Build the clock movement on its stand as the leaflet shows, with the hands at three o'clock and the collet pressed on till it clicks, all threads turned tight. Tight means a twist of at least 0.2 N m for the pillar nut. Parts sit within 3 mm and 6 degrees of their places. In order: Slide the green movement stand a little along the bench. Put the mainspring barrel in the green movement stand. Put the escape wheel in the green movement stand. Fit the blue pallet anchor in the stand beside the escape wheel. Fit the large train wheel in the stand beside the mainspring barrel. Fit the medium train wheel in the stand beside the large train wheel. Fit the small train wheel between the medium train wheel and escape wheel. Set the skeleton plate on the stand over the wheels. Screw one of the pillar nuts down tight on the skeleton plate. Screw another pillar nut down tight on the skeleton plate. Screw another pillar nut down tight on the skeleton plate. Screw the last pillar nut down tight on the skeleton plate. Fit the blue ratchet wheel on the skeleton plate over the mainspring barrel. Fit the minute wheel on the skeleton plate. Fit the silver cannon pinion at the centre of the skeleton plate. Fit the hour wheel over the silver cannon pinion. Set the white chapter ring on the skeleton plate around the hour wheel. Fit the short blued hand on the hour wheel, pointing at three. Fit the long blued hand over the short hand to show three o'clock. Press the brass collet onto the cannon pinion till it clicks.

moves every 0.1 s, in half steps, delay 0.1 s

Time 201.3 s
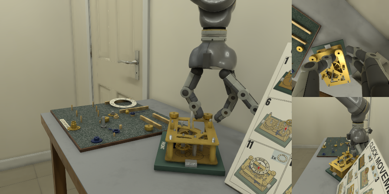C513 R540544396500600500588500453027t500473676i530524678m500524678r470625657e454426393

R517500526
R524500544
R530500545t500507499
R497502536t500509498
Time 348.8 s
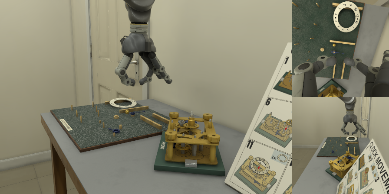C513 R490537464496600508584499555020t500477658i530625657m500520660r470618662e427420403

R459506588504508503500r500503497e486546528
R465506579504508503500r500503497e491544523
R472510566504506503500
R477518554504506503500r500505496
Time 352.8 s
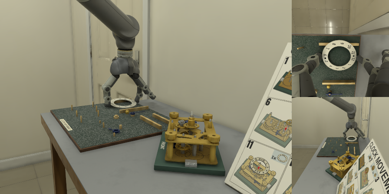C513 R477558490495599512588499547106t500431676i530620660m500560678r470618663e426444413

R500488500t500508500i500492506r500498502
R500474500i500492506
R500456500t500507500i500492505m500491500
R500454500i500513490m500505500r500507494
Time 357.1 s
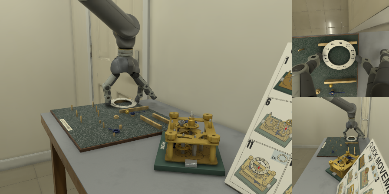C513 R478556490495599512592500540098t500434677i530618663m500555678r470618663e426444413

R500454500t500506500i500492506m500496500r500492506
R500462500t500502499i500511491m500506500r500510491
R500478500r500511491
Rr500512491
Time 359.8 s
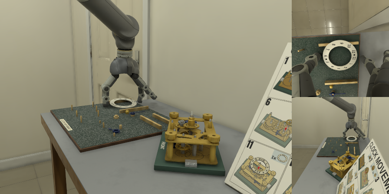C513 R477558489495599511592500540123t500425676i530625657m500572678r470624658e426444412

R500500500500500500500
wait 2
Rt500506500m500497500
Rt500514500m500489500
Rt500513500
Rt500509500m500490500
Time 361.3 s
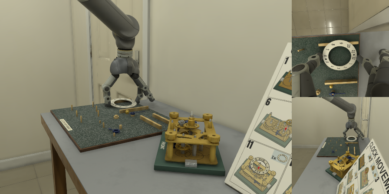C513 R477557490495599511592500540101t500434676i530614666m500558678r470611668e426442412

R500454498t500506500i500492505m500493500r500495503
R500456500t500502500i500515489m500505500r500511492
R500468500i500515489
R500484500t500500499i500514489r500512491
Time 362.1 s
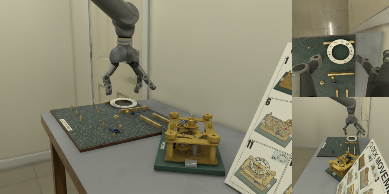C513 R477547490495599511592500540094t500440676i530624657m500557678r470622660e425437411

R507500497498514502500m500489498
R511502494498524502500t500510496m500488491
R515502495498530502500t500511490m500487484
R517502495498532502500t500512485m500488485
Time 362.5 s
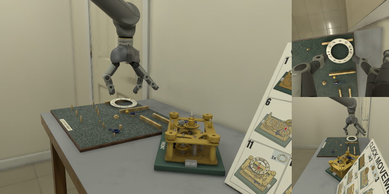C513 R479547489496599511596501527066t500452673i530624657m500542672r470624658e425438411

R517504495498532502500t500512486m500489491
R516506493498532502500t500509491m500490497
R516504493498534502500m500494499
R518502493500534502500t500503499m500494500
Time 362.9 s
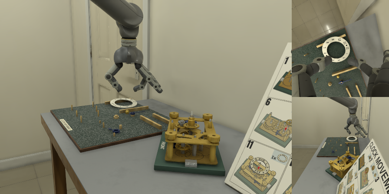C513 R482548488497599510600503505040t500466659i530624657m500529661r470624658e426440412

R515502495500532502500t500503501m500495500
R515504495498532502500t500505502
R515504495498530502500t500503500m500499499
R513504495500522500500t500504499i500497503m500497498r500499501
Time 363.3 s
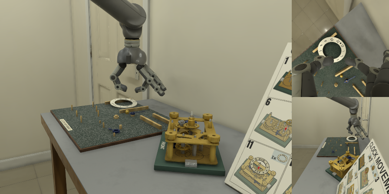C513 R486549487498600509598504479029t500470658i530624657m500523660r470624658e426442412

R509500496500514500500t500504500i500501500m500499500r500501499
Rt500501500m500500501
Rt500501500i500499501m500497500r500501499
Ri500500499m500500501r500502498
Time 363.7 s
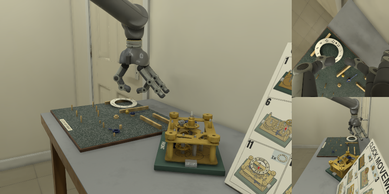C513 R488549486499600509594504468024t500474658i530625657m500522660r470623659e427443412

Rt500502500i500500499m500497499r500501499
Ri500503497m500501500r500503497
Ri500503497
Ri500503497
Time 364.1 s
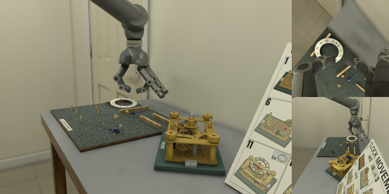C513 R488549486499600509595504468022t500475658i530621660m500521660r470622659e426443412

Ri500503497
Ri500503497
Ri500503497
R500502500
R502510500i500503497
R504522501i500503497
R504536501
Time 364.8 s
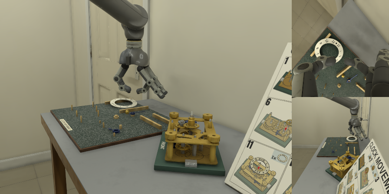C513 R488550486499600509595504468022t500476658i530617663m500521660r470622659e427444413

R502544500
R502542500i500506495
R500534500
R500524500
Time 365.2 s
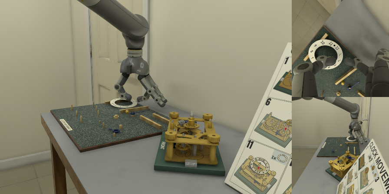C513 R488559486498600509595504468022t500476658i530616665m500521660r470622659e429450413

R500516500i500505496
R500508500i500505496
Ri500505496
Ri500504496
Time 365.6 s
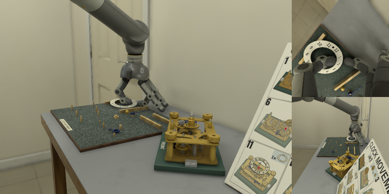C513 R489563486499600509595504468022t500476658i530621660m500521660r470622659e429453413

Rm500501501
Ri500503497
hold
Rm500501501
Ri500504496
Rt500505500i500503498m500496500r500502498
Rm500495500
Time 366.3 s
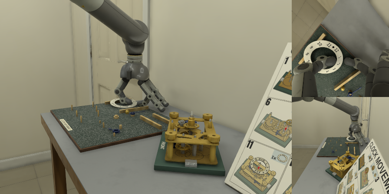C513 R488563486499600509595504468022t500476658i530622659m500521660r470622659e429453413

Rt500505500
Rt500504500m500495500r500503497
Rt500503500m500496500
Rt500499500m500499500
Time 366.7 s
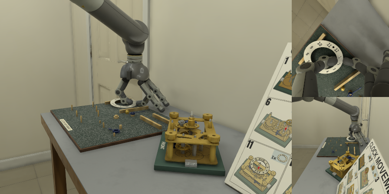C513 R488563486499600509595504468012t500481658i530624657m500516660r470621660e429453413

Rt500501498i500497503m500496497r500502498
Ri500494505r500500499
Rt500503498i500493506m500495498r500499500
Rt500503499
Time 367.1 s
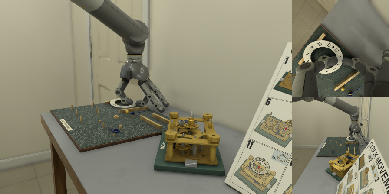C513 R488563486499600509595504468011t500480657i530622659m500515659r470619662e429453413

Ri500495503r500502498
Ri500496503
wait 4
R500498500
R500490500
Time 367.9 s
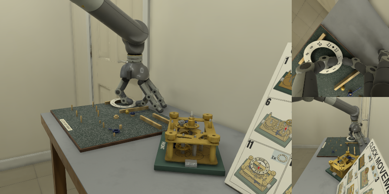C513 R488563486499600509595504468010t500481657i530614665m500515660r470615665e429453413

R500478500
R500460500e490476498
R500452500e488472498
R500456500e490478498
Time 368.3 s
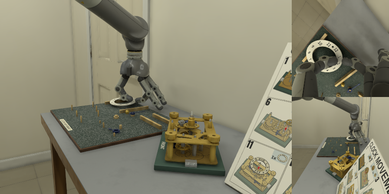C513 R488558486499600509595504468009t500481658i530614665m500514659r470614666e428449413

R500470498e496486499
R500488498
hold
R500498500
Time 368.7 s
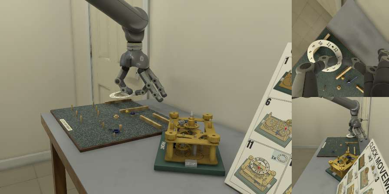C513 R488552486499600509595504468009t500481658i530614665m500514659r470614666e427446413

hold
hold
R506498489
R515498475498502500500
R529496451t500504498m500497500r500504497
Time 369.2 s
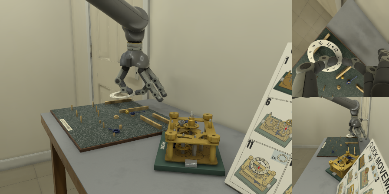C513 R489552485499600509595504468009t500481658i530614665m500513659r470614666e427445413

R539496428496500501500
R546494416
R549494410496500499500
R549494410496500499500
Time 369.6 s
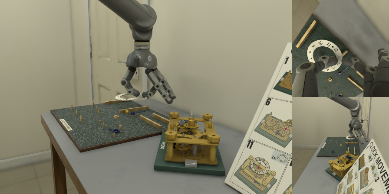C513 R497551471499600507594503467009t500481659i530614665m500513659r470617664e429438410

R552494409496500499500
R552494409496500501500e524478482
R551494410496500501500e524482482
R545494419496500499500e524482482
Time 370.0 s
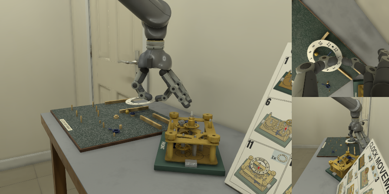C513 R509550449499600504594502467009t500481659i530614665m500513659r470618663e436430405

R539496428496500499500e524484482
R533504441496500499500
R525514456496500499500
R514522472
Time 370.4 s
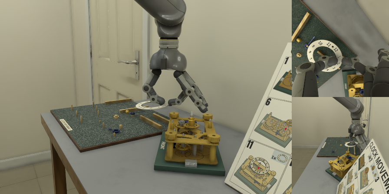C513 R517549435500600502595501468009t500481659i530614665m500513659r470618663e440428402

R507524487498500500500
R503518496498500500500
R500514500
R498512500
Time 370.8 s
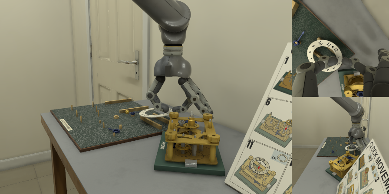C513 R519554432500600500595500467009t500481659i530614665m500513659r470618663e442430402

R500514500
R500516500
R500518500
R500514500
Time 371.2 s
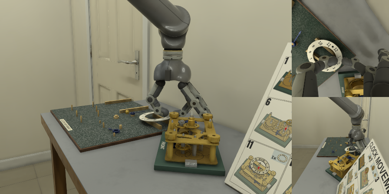C513 R519558432500600500595500467009t500481659i530614665m500513659r470618663e443433403

R500508498
R500504500
hold
R500500500
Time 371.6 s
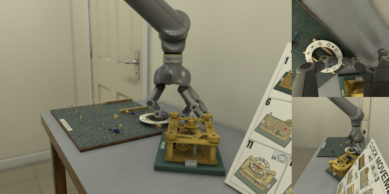C513 R519560432500600500595500467009t500481658i530614665m500514660r470618663e443434403

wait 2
Rt500502498m500498499
Rt500500499m500499500
Rt500498500m500502500
Rt500497500m500503500
Rt500496500m500504500
Rm500503500
Rt500497500
hold
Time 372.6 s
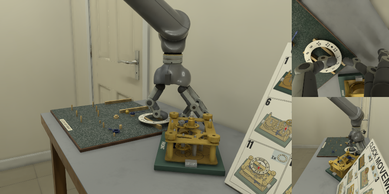C513 R519560432500600500595500467016t500478658i530614665m500517660r470618663e443434403

R500492500
R498478500
R494464501500492500500
R487456503500478500500
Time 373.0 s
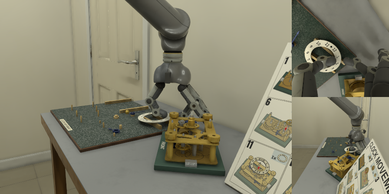C513 R519558432500600500595500467018t500476658i530614665m500518660r470618663e443432403

R482458507498470500500t500499501
R478470508498466500500
R476482507500462500500t500501500i500501500m500501500
R478486510500462498500t500502500i500505496r500504497
